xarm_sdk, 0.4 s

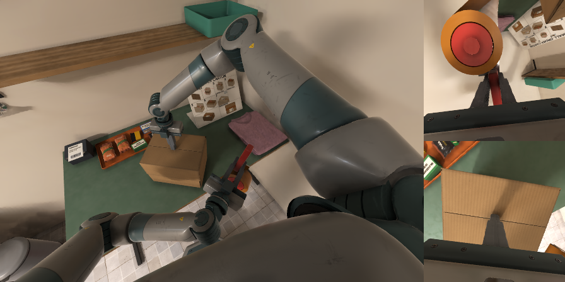R 610 -20 1025, 1 0 -100, -50 -87 0, 0. L 361 -240 1128, 62 -77 -17, 78 60 16, 22. Base. Head -22 52. Camera 125 -28 1646, 57 -23 -79, -37 -93 0
right.set_servo_cartesian([609.6, -20.1, 1025.4, -179.8, -0.2, -29.8])
right.set_gripper_position(0)
left.set_servo_cartesian([360.5, -239.6, 1128.5, 137.1, 76.5, 85.3])
left.set_gripper_position(145)
base.move(0.0, 0.0, 0.0)
head.move(-22.0, 51.9)

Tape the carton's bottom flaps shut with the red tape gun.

right.set_servo_cartesian([609.4, -21.3, 1022.5, -180.1, -0.3, -29.7])
left.set_servo_cartesian([431.7, -286.0, 1126.8, 99.2, 66.6, 64.3])
left.set_gripper_position(0)
base.move(-0.1, -0.1, 0.0)
